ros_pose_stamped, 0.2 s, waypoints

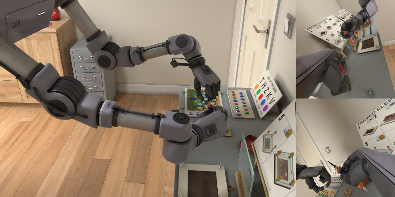R 638 72 193, -13 96 -26, 93 21 29, 8, tips 15 34 124, 21 58 125, 5 57 125, -12 43 56, -28 40 51. L 601 223 137, 11 -10 -99, -72 68 -15, 7, tips 16 -30 108, 22 -61 109, 5 -44 74, -11 -40 66, -27 -38 60. Base. Camera 705 -779 712, -27 83 -49, 96 29 -3
right_pose: {position: {x: 0.6382, y: 0.0724, z: 0.1932}, orientation: {x: -0.424, y: -0.672, z: -0.466, w: 0.390}}
right_gripper: {position: 0.0083}
right_thumb: {thumb_x: 0.0151, thumb_y: 0.0342, thumb_z: 0.1241}
right_index: {index_x: 0.0214, index_y: 0.0582, index_z: 0.1248}
right_middle: {middle_x: 0.0050, middle_y: 0.0569, middle_z: 0.1246}
right_ring: {ring_x: -0.0118, ring_y: 0.0428, ring_z: 0.0560}
right_little: {little_x: -0.0277, little_y: 0.0401, little_z: 0.0509}
left_pose: {position: {x: 0.6011, y: 0.2228, z: 0.1372}, orientation: {x: -0.394, y: 0.916, z: -0.067, w: 0.029}}
left_gripper: {position: 0.0075}
left_thumb: {thumb_x: 0.0156, thumb_y: -0.0300, thumb_z: 0.1083}
left_index: {index_x: 0.0222, index_y: -0.0614, index_z: 0.1094}
left_middle: {middle_x: 0.0050, middle_y: -0.0435, middle_z: 0.0744}
left_ring: {ring_x: -0.0113, ring_y: -0.0401, ring_z: 0.0661}
left_little: {little_x: -0.0270, little_y: -0.0376, little_z: 0.0596}
base: {forward: 0.0000, left: 0.0000, turn_left: 0.000}

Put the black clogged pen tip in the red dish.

right_pose: {position: {x: 0.6383, y: 0.0724, z: 0.1933}, orientation: {x: -0.424, y: -0.672, z: -0.466, w: 0.390}}
right_gripper: {position: 0.0000}
right_thumb: {thumb_x: 0.0196, thumb_y: 0.0688, thumb_z: 0.1069}
right_index: {index_x: 0.0204, index_y: 0.0423, index_z: 0.1182}
right_middle: {middle_x: 0.0050, middle_y: 0.0349, middle_z: 0.1107}
right_ring: {ring_x: -0.0116, ring_y: 0.0420, ring_z: 0.0556}
right_little: {little_x: -0.0274, little_y: 0.0397, little_z: 0.0512}
left_pose: {position: {x: 0.6061, y: 0.2162, z: 0.1923}, orientation: {x: -0.369, y: 0.925, z: -0.088, w: 0.037}}
left_gripper: {position: 0.0044}
left_thumb: {thumb_x: 0.0156, thumb_y: -0.0310, thumb_z: 0.1083}
left_index: {index_x: 0.0222, index_y: -0.0604, index_z: 0.1094}
left_middle: {middle_x: 0.0050, middle_y: -0.0435, middle_z: 0.0734}
left_ring: {ring_x: -0.0113, ring_y: -0.0401, ring_z: 0.0645}
left_little: {little_x: -0.0271, little_y: -0.0376, little_z: 0.0580}
base: {forward: 0.0000, left: 0.0001, turn_left: 0.000}
